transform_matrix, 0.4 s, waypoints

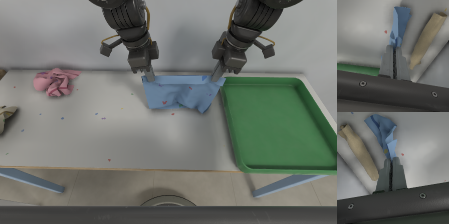R 513 -148 207, 7 19 -98, -100 3 -7, 2. L 515 56 206, 6 -18 -98, 100 -2 7, 2. Base. Head 0 55. Camera 122 0 567, 57 0 -82, 0 -100 0
right matrix: -0.013 -0.997 0.074 0.513 -0.982 0.026 0.188 -0.148 -0.190 -0.070 -0.979 0.207; gripper: 0.002
left matrix: 0.032 0.997 0.065 0.515 0.983 -0.020 -0.184 0.056 -0.183 0.069 -0.981 0.206; gripper: 0.002
base: 0.000 0.000 0.000
head: 0.001 0.959

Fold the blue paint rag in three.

right matrix: -0.011 -0.997 0.082 0.486 -0.983 0.026 0.180 -0.148 -0.181 -0.079 -0.980 0.182; gripper: 0.003
left matrix: 0.032 0.997 0.069 0.488 0.983 -0.019 -0.183 0.056 -0.181 0.074 -0.981 0.180; gripper: 0.003
